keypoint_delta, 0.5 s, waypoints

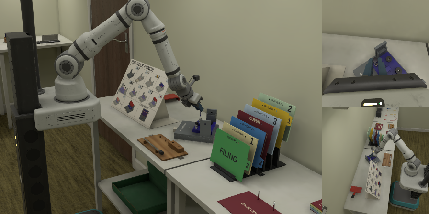R 189 722 1973, 51 73 46, 67 0 -74, 14. Base. Camera 850, 0 34 94, 100 0 0

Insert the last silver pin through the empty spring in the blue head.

R500502499504501497497501504 B500500500
